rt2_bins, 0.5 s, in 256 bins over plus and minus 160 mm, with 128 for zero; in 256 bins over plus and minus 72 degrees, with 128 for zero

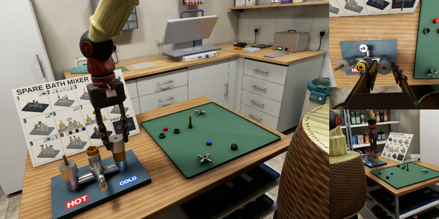R 539 387 141, 0 0 -100, -8 -100 0, 44. Base. Camera -20 533 486, 78 -46 -42, -54 -84 -7

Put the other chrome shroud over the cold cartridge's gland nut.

0 128 128 120 128 128 128 195 128 128 128
